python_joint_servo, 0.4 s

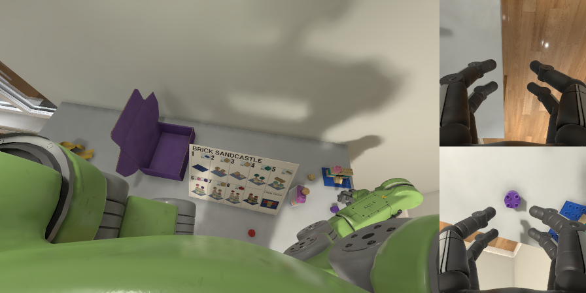R joints 54 -6 28 74 140 118 65, 307 -511 78, 0 0 -100, 94 35 0, 46, tips 18 -31 147, 18 31 146, -18 31 147, -18 -31 147. L joints 98 -31 58 90 108 161 10, 36 505 221, 0 0 -100, -100 0 0, 46, tips 18 31 147, 18 -31 147, -18 -31 147, -18 31 147. Torso joints 836. Base. Camera 93 11 883, 45 8 -89, 17 -98 0
right.servo_j([0.944, -0.104, 0.492, 1.290, 2.445, 2.063, 1.143])
right.gripper.move(0.046)
right.move_thumb(0.018, -0.031, 0.147)
right.move_index(0.018, 0.031, 0.146)
right.move_middle(-0.018, 0.031, 0.147)
right.move_ring(-0.018, -0.031, 0.147)
left.servo_j([1.713, -0.538, 1.013, 1.573, 1.893, 2.810, 0.178])
left.gripper.move(0.046)
left.move_thumb(0.018, 0.031, 0.147)
left.move_index(0.018, -0.031, 0.147)
left.move_middle(-0.018, -0.031, 0.147)
left.move_ring(-0.018, 0.031, 0.147)
torso.move(0.836)
base.move(0.000, 0.000, 0.000)

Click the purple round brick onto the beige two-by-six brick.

right.servo_j([0.944, -0.038, 0.369, 1.206, 2.551, 1.860, 1.248])
right.move_thumb(0.019, -0.031, 0.146)
right.move_middle(-0.018, 0.030, 0.147)
left.move_thumb(0.018, 0.030, 0.146)
